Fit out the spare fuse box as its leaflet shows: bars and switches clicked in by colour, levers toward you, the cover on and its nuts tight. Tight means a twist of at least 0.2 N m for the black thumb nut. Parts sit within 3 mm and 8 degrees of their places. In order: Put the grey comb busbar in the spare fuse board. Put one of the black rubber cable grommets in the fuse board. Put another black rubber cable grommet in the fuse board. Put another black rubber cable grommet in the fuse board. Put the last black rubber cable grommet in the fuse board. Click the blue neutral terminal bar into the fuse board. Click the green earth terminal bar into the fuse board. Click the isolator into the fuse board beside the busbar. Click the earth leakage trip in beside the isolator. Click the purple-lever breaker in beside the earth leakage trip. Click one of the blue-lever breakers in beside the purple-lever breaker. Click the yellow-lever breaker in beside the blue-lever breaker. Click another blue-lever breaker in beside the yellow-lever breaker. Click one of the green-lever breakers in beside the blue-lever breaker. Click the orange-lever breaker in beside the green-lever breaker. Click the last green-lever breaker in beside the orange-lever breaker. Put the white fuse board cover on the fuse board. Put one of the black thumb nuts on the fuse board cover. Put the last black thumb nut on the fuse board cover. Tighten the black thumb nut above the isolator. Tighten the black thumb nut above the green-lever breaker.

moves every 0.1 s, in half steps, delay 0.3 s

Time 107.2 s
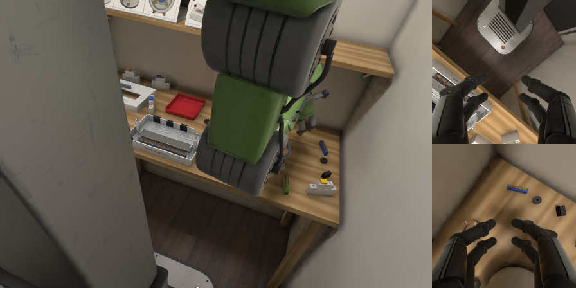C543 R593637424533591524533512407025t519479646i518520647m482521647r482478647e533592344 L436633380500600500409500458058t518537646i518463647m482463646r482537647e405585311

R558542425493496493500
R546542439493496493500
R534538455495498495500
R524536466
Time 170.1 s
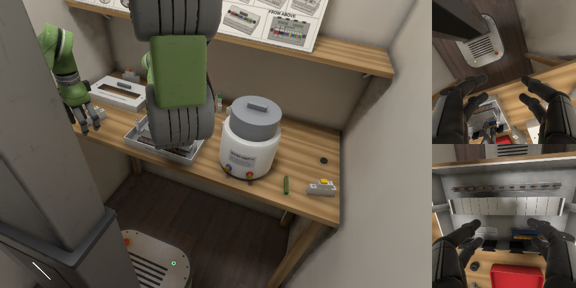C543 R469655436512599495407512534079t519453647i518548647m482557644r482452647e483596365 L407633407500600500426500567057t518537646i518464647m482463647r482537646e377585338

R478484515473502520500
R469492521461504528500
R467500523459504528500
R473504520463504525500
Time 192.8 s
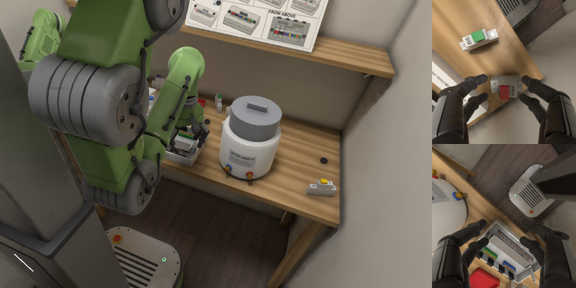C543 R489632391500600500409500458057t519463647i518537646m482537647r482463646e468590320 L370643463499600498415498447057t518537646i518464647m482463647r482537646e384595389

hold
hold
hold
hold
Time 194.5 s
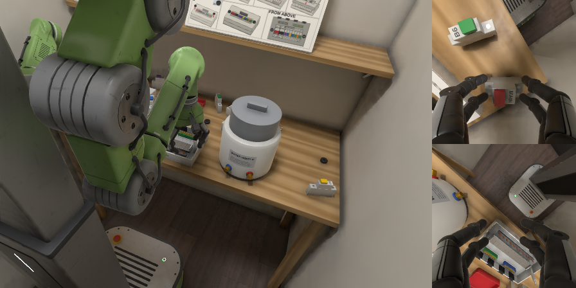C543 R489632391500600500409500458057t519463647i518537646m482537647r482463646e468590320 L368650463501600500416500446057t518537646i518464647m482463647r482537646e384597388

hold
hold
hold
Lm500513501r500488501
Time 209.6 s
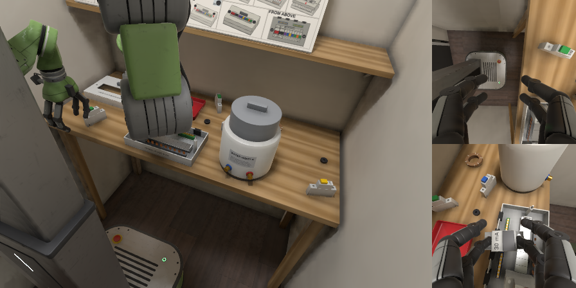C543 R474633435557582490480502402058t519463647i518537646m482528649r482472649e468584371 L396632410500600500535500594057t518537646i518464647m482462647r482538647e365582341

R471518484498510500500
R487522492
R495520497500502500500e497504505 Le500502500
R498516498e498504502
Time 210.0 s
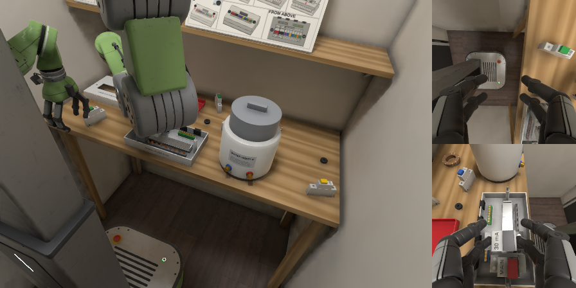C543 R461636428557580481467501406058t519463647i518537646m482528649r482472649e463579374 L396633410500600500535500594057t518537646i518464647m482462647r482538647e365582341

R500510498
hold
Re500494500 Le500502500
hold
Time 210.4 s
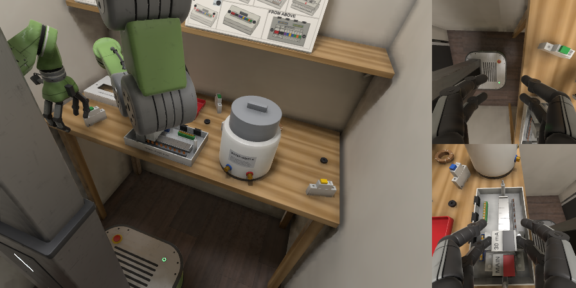C543 R460640428557580479465500406058t519463647i518537646m482528649r482471649e463581375 L396633410500600500535500594057t518537646i518464647m482462647r482538647e365583341

hold
hold
R496504501
R494508503
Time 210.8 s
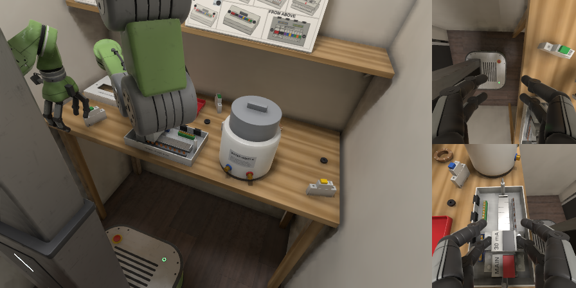C543 R460641428557580479465500406058t519463647i518537646m482528649r482471649e463580375 L396632410500600500535500594057t518537646i518464647m482462647r482538647e365583341

R494510503
R496510501
R498510498
R500508498
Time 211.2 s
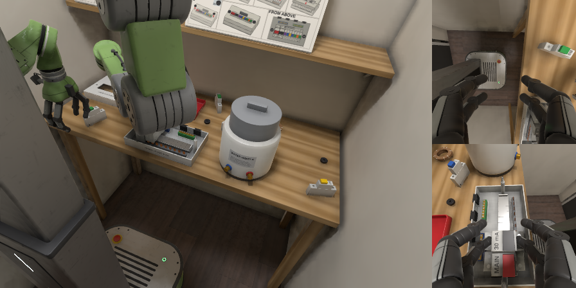C543 R459642428557580479465500406058t519463647i518537646m482528649r482471649e462581376 L396633410500600500535500594057t518537646i518464647m482462647r482538647e365583341

R502508500
R502510500
R500512498
R502514498
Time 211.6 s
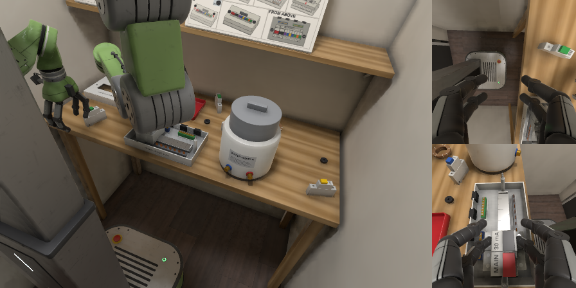C543 R459644428557580479465500406058t519463647i518537646m482528649r482471649e462583376 L396633410500600500535500594057t518537646i518464647m482462647r482538647e365583341

R502518498
R504520497
R501520496 L500500502
hold
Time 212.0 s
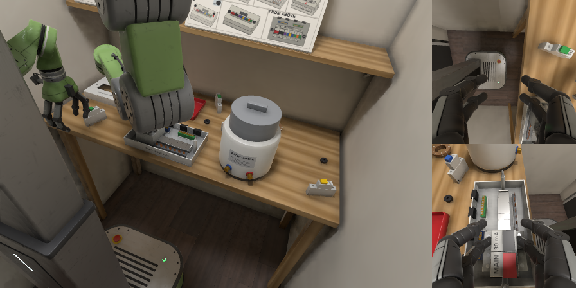C543 R459645429556580480465501406058t519463647i518537646m482528649r482472649e462583376 L396632410500600500535500594057t518537646i518464647m482462647r482538647e365583341

R501514496
R501506496
R502500498
R502496498
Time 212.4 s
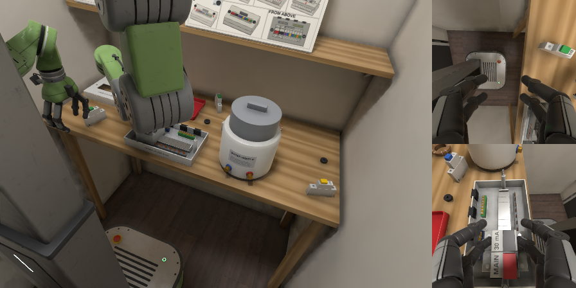C543 R459646429556580480466501406058t519463647i518537646m482528648r482472649e462584376 L396632410500600500535500594057t518537646i518464647m482462647r482538647e365583341

hold
hold
hold
hold
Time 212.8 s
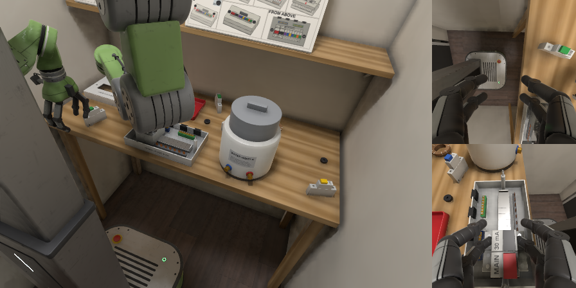C543 R459645429556580479465500406058t519463647i518537646m482528649r482472649e462583376 L396633410500600500535500594057t518537646i518464647m482462647r482538647e365583341

hold
R504500497
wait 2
Rm500509500r500492500
Rm500515500r500486500
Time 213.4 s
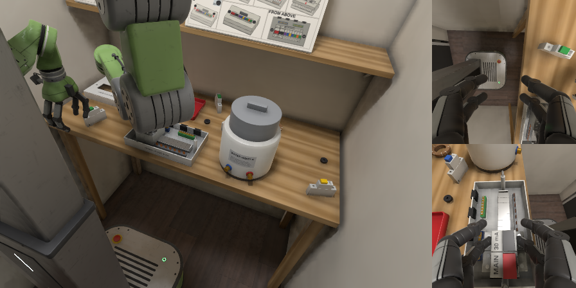C543 R459645428557580480465500406058t519463647i518537646m482528649r482471649e462583376 L396633410500600500535500594057t518537646i518464647m482462647r482538647e365583341

Rm500516500r500484500
R502500498m500510499r500490499
Rm500500498r500500498
Rm500496498r500504498
Rr500504499
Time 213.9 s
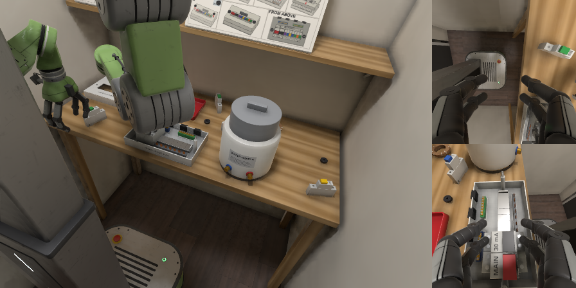C543 R459645428557580479465500406058t519463647i518537646m482541649r482459649e462583376 L396633410500600500535500594057t518537646i518464647m482462647r482538647e365583341

hold
hold
R502486498 L511504521504506499500e503518522
R501472496r500501499e502474498 L523508547508514501500e508538543
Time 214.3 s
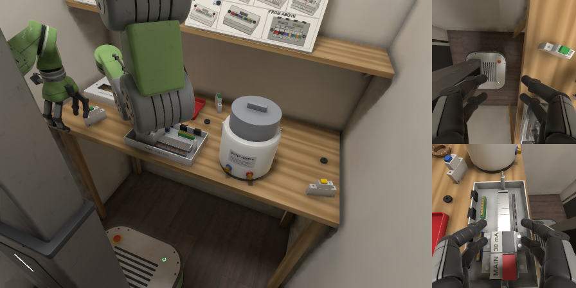C543 R459645428557580479465500406058t519463647i518537646m482538647r482461647e462583376 L396633410500600500535500594057t518537646i518464647m482462647r482538647e365583341

R510458484507506505500 L537512576514522500500
R520452467513514508500 L545514593518528499500
R536462438522526515500 L548516600518530501500
R547476415529536522500 L550514600521530503500
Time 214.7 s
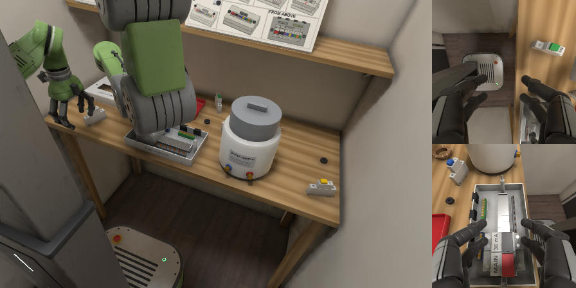C543 R460640427555581480464502407058t519463647i518537646m482538647r482462647e464579373 L400634419500600505543495590057t518537646i518464647m482462647r482538647e367589349

R553486402530542526500e572516369 L550514598521530503500
R555490401528544526500e564518366 L550514598521530505500e518520540
R555494399524544527500 L549514602523530505500
R556496395522544529500 L550516608523532507500
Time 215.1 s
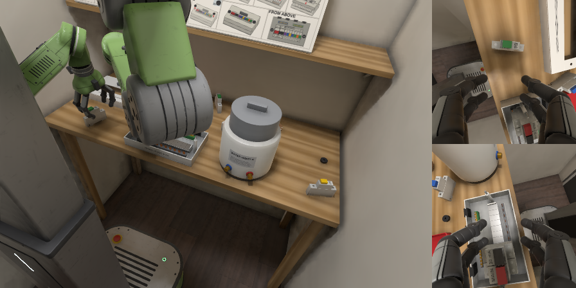C543 R467634412538591487443512418058t519463647i518537646m482538647r482463646e477581351 L410638441501598518561485578057t518537646i518464647m482462647r482538647e374596364

R556498395518542530500 L550516610523534509500
R556496397514540530500 L550516610524536511500
R546496413512534525500 L550514610524536513500
R531496435506524517500 L550512610524536513500
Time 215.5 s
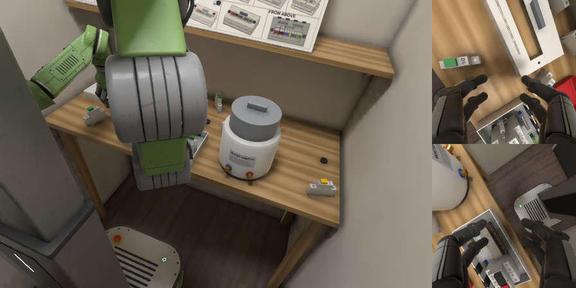C543 R478633392515599495420509441058t519463647i518537646m482538647r482463646e483584320 L420641463501595532578479559057t518537646i518464647m482462647r482538647e381599379

R517498461503514510500e447484479 L548510610524536515500e539508565
R508500485 L548508614523536517500
L548506614521534517500
Re499534504 L546502613519532518500
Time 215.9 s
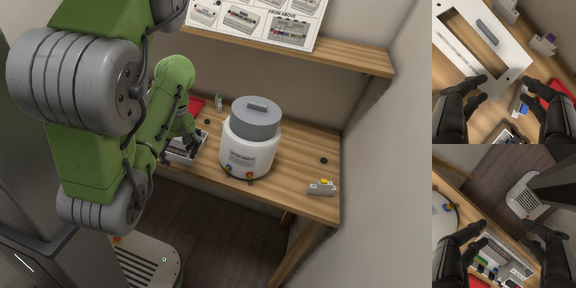C543 R485633378500600500410500457058t519463647i518537646m482538647r482463646e465580305 L431644486502589546592480534057t518537646i518464647m482462647r482538647e390600393

Re503536504 L540500601514528516500
L535498588512524514500
L526500571510520513500
L520504558508516511500
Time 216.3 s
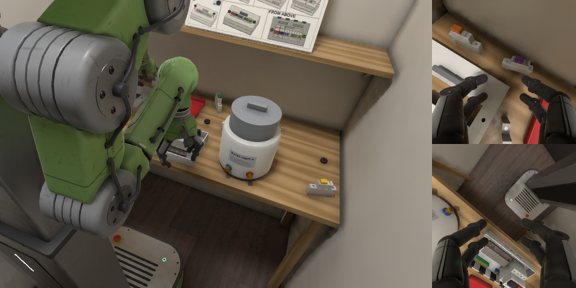C543 R485633378500600500409500458058t519463647i518537646m482538647r482463646e464580304 L441645510502583555599490511057t518537646i518464647m482462647r482538647e400598409

L514506544507512507500
L510510529505508505500
L504512516
L503508508502502502500
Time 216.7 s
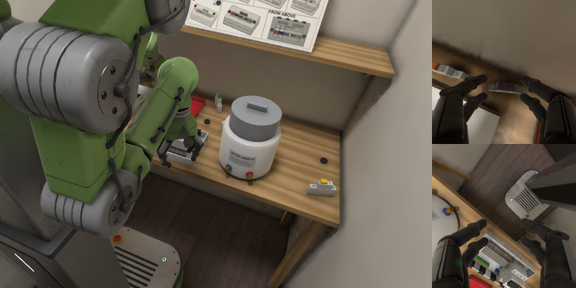C543 R485633378500600500409500458058t519463647i518537646m482538647r482463646e464580304 L446645523502581559600498499057t518537646i518464647m482462647r482538647e405593419

L500504502
hold
hold
hold
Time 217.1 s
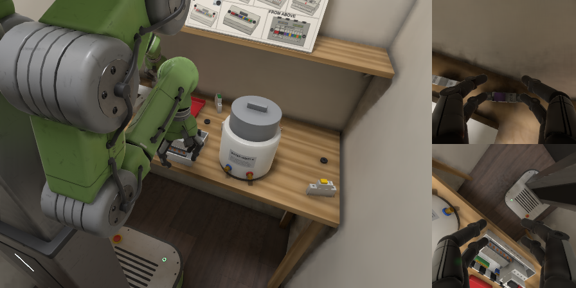C543 R485633378500600500409500458058t519463647i518537646m482538647r482463646e464580304 L447648525502580560600500497057t518537646i518464647m482462647r482538647e407592421

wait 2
R496498499
hold
Re501534504
hold
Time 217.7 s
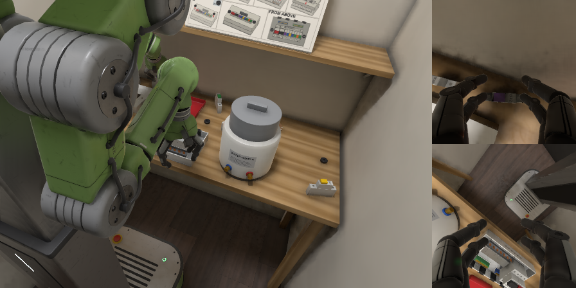C543 R485633378500600500409500458058t519463647i518537646m482538647r482463646e464580304 L447647526502580560600500497057t518537646i518464647m482462647r482538647e407592421

Re499536504
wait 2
L500504498500504500500
L500510498500506500500
L498510498
L498504500
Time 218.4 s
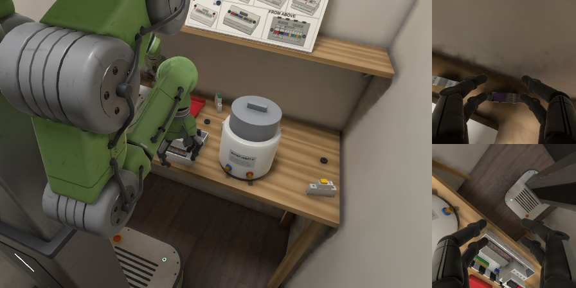C543 R485633378500600500409500458058t519463647i518537646m482538647r482463646e464580304 L447648526502580560600500496057t518537646i518464647m482462647r482538647e406592421

hold
L500500498500502500500
hold
hold
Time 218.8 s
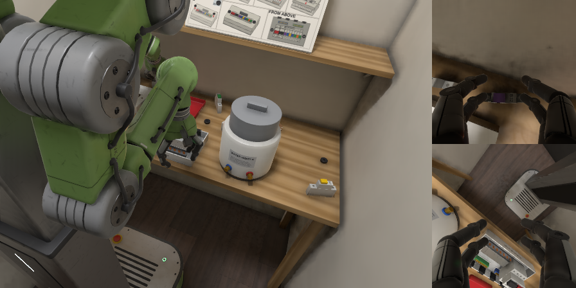C543 R485633378500600500409500458058t519463647i518537646m482538647r482463646e464580304 L447649526503580560600500494057t518537646i518464647m482462647r482538647e406592422

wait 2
Lm500514500r500487500
hold
Lm500514500r500487500
Lm500513499r500487500
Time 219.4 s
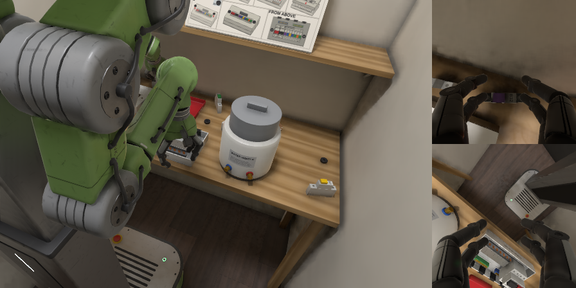C543 R485633378500600500409500458058t519463647i518537646m482538647r482463646e464580304 L447650526504580560600500493057t518537646i518464647m482464647r482536647e406592422

Lm500514499r500487500
Lm500514498r500486499
Lr500486498
Lm500514497
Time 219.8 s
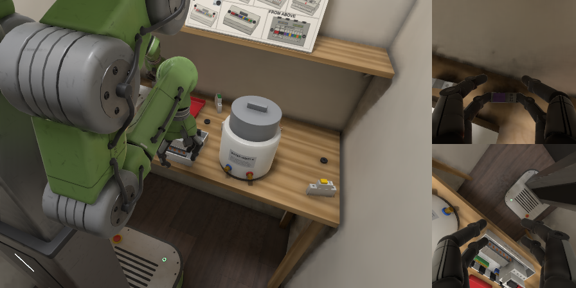C543 R485633378500600500409500458058t519463647i518537646m482538647r482463646e464580304 L447649526504580560600500493057t518537646i518464647m482472648r482528649e406592422

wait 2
L499488496
L503474490502498500500
L511462476504498501500
L516460457506496503500
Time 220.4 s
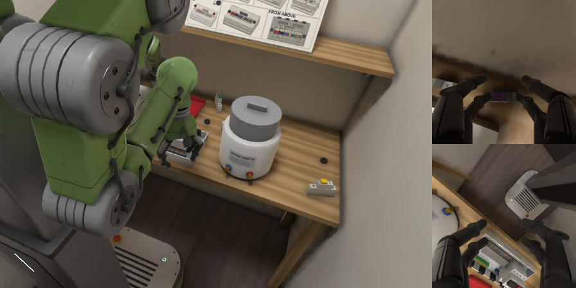C543 R485633378500600500409500458058t519463647i518537646m482538647r482463646e464580304 L447649525504580560600500493057t518537646i518464647m482472649r482528649e406592421

L527458432509494505500
L538458410511490505500
L544460397511484505500
L545464391508480501500
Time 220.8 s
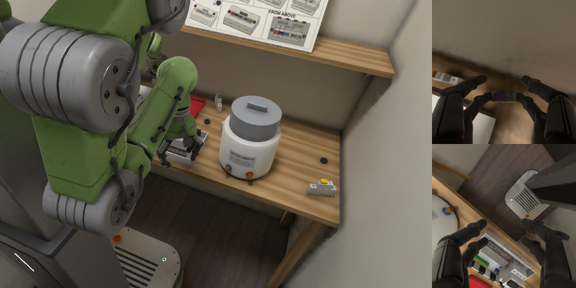C543 R485633378500600500409500458058t519463647i518537646m482538647r482463646e464580304 L450641517501578563600502496057t518537646i518464647m482472649r482528649e405595414

L547468388503474495500
L547474388499468492500
L547478388496460486500
L547482386492454483500
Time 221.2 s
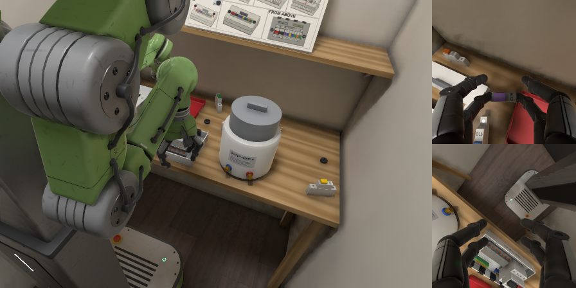C543 R485633378500600500409500458058t519463647i518537646m482538647r482463646e464580304 L459634495492574567600502509057t518537646i518464647m482472649r482528650e406597403

L542488385489446481500
L540492383488442484500
L532496382488438486500
L522500382488434490500
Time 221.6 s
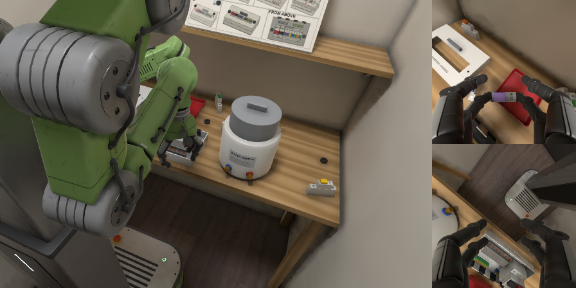C543 R485633378500600500409500458058t519463647i518537646m482538647r482463646e464580304 L468630472481578560591492540057t518537646i518464647m482472649r482528650e413595399

L502506383490434497500
L484512389490438503500
L469516405491448509500
L461518425492460513500
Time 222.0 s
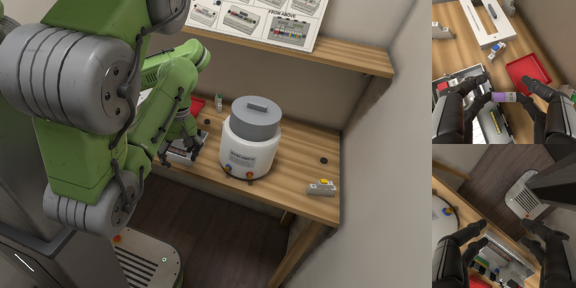C543 R485633378500600500409500458058t519463647i518537646m482538647r482463646e464580304 L472631447464583542565490575057t518537646i518464647m482472649r482528650e422589397

L462518443494472515500
L468520462495480511500
L481522478497488506500
L490524489499494504500e504502501
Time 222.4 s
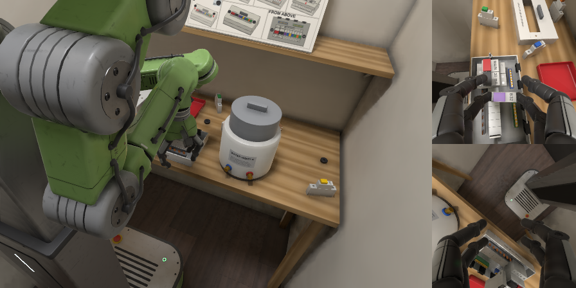C543 R485633378500600500409500458058t519463647i518537646m482538647r482463646e464580304 L465634430448581525541498591057t518537646i518464647m482472649r482528650e423577395

L495522497e504504501
L498516498e502504502
L498508500e500502500
L498504500e500498500
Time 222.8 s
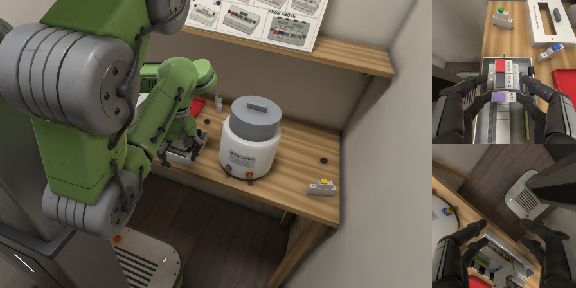C543 R485633378500600500409500458058t519463647i518537646m482538647r482463646e464580304 L462639427443579522536500593057t518537646i518464647m482472649r482528650e424577395

hold
hold
hold
L494504501500500498500
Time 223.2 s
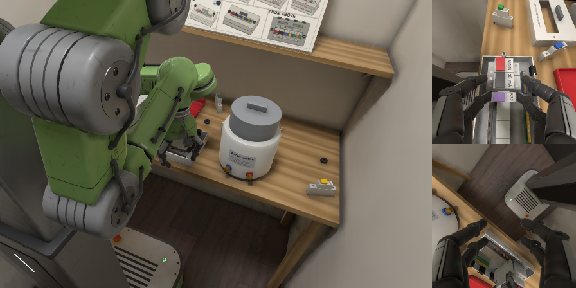C543 R485633378500600500409500458058t519463647i518537646m482538647r482463646e464580304 L462641428443580521536500593057t518537646i518464647m482472649r482528650e424577395

L488508502
L488512502e492504499
L492510501e498500500
L496510501e500500500
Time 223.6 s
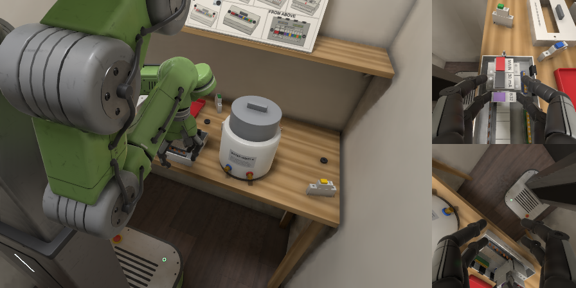C543 R485633378500600500409500458058t519463647i518537646m482538647r482463646e464580304 L461642428444580521536500593057t518537646i518464647m482472649r482528650e423578395

L498510500e502502500
L500510500e502500502
L500510500e502500500
L498510500e502502500
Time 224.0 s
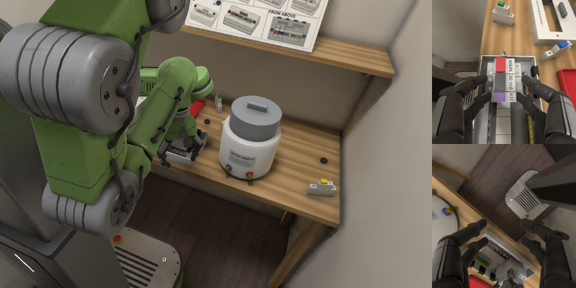C543 R485633378500600500409500458058t519463647i518537646m482538647r482463646e464580304 L460644428444580521536500593057t518537646i518464647m482472649r482528650e423578395

L496516499e500506500
L496518499
L496520501
L496520501
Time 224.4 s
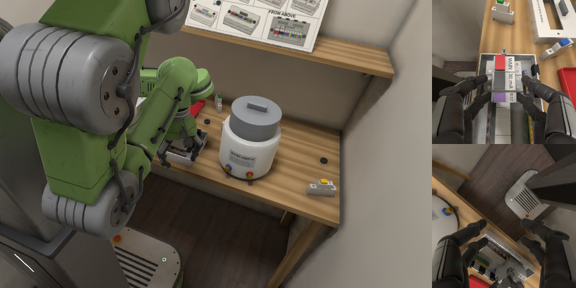C543 R485633377500600500409500458058t519463647i518537646m482538647r482463646e464580304 L461645428444580522536500593057t518537646i518464647m482472649r482528649e423578395

hold
L496514499
L496506499
L498500498
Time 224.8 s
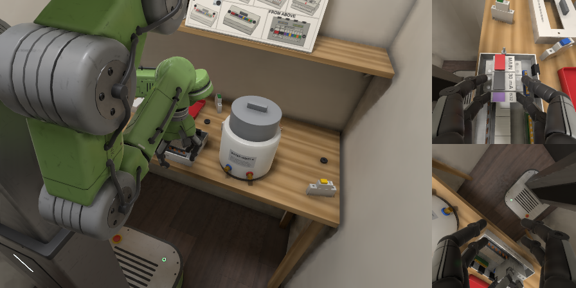C543 R484632377500600500409500458058t519463647i518537646m482538647r482463646e464580304 L460646428445581522536499593057t518537646i518464647m482472648r482528649e423578395

L498498498
L498496498
hold
hold
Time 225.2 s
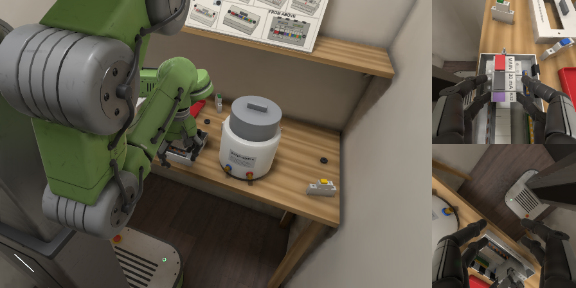C543 R485633378500600500409500458058t519463647i518537646m482538647r482463646e464580304 L460645428444580521536500593057t518537646i518464647m482472649r482528649e423578395

hold
Lm500487500r500511500
Lm500484500r500516500
Lm500484500r500516500
L498500500m500492499r500508499
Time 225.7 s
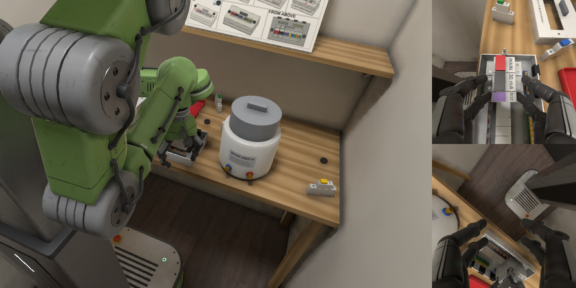C543 R485633378500600500409500458058t519463647i518537646m482538647r482463646e464580304 L460645428444580521536500593057t518537646i518464647m482471649r482529650e423578395

Lm500501498r500498498
Lm500505498
Lr500496498
hold
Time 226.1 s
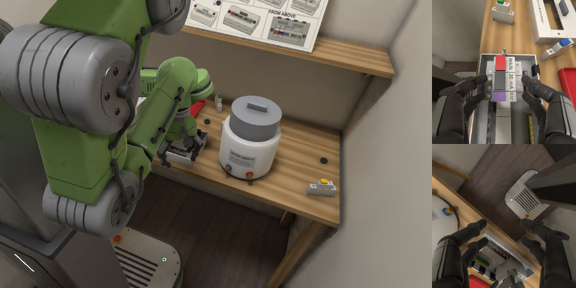C543 R485633378500600500409500458058t519463647i518537646m482538647r482463646e464580304 L460645428444580521536500593057t518537646i518464647m482458648r482542649e423578395

Lr500499499
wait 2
L498486500
L494472499
L480456499497502492500
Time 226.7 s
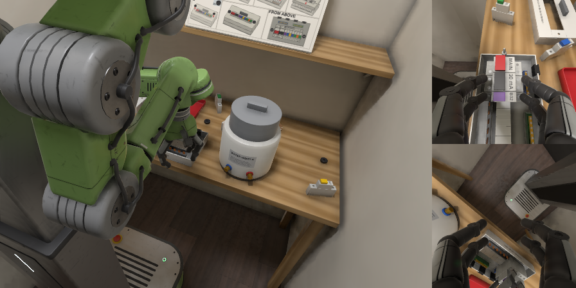C543 R485633378500600500409500458058t519463647i518537646m482538647r482463646e464580304 L460645428444580521536500593057t518537646i518464647m482462647r482538647e423578395

R496500503 L457450498496502484500
R490500516500496498500e524518511 L433458497493500477500e398488480
R484500531499492496500e544528522 L415476496492500473500
R479500549501486494500 L402486496490500471500
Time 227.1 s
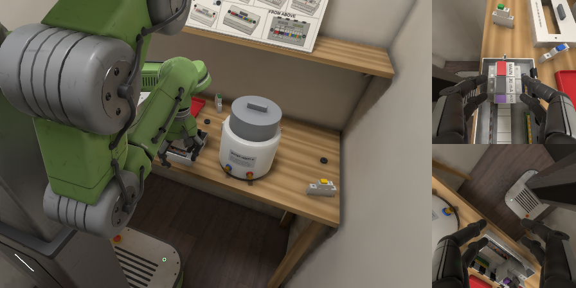C543 R485633378499600500409500458058t519463647i518537646m482538647r482463646e464580304 L457637428449584521537499593057t518537646i518464647m482462647r482538647e415575393

R470502575501478492500 L390492493488500469500
R463504596499470490500 L382494492487498467500
R458504607498468488500e528520567 L380496491486498470500e378522420
R457502609498468488500e514518617 L381496488486498472500e406526406
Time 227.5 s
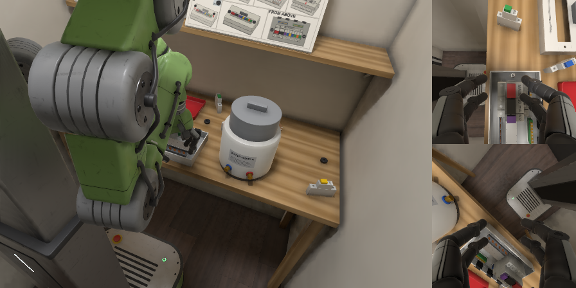C543 R481633388504600500414503449058t519463647i518537646m482538647r482463646e476586312 L438633427469594514537498593057t518537646i518464647m482462647r482538647e388576386

R455502611496468486500 L381498488488498473500
R455500613496466486500 L391500487489498477500
R457502611496464488500 L416498490492500483500
R459504611496462488500 L444500492495500491500
